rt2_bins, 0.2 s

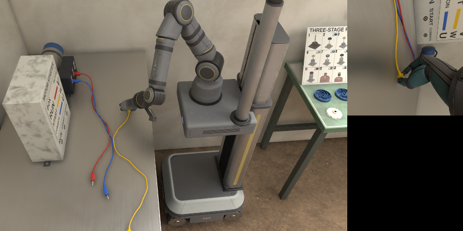R 403 63 14, -1 -57 -82, 100 -2 0, 0, tips 13 30 104, 14 49 105, 5 37 60. Base. Camera 357 981 943, -11 -68 -73, -99 12 4

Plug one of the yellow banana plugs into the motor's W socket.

0 128 128 131 126 130 134 255 128 128 128 128 128 128 128 128 127 128 128 128
